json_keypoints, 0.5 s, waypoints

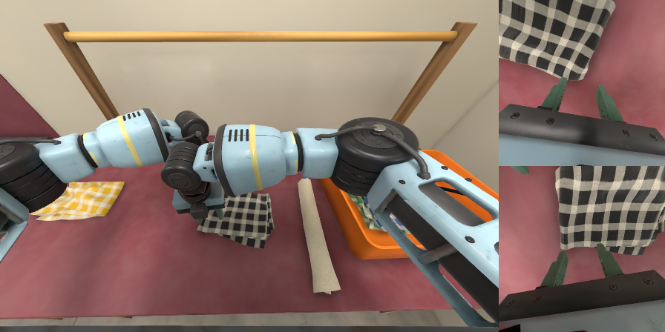R 429 114 880, 4 -4 -100, 12 -99 5, 51. L 555 141 873, -8 -4 -100, -2 100 -4, 51. Base. Head 0 45. Camera 196 0 1312, 71 0 -70, 0 -100 0
{"right": {"points": [423.6, 118.8, 999.7, 424.4, 149.1, 878.3, 433.0, 78.7, 881.6]}, "left": {"points": [564.0, 145.7, 992.5, 553.7, 176.0, 871.5, 555.4, 105.0, 874.4]}, "base": [0.0, 0.0, 0.000], "head": [0.001, 0.782]}

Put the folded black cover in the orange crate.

{"right": {"points": [429.6, 156.0, 997.1, 438.0, 187.5, 875.5, 432.4, 111.8, 879.3]}, "left": {"points": [558.9, 146.3, 994.7, 554.8, 177.0, 872.6, 547.0, 101.5, 877.6]}}
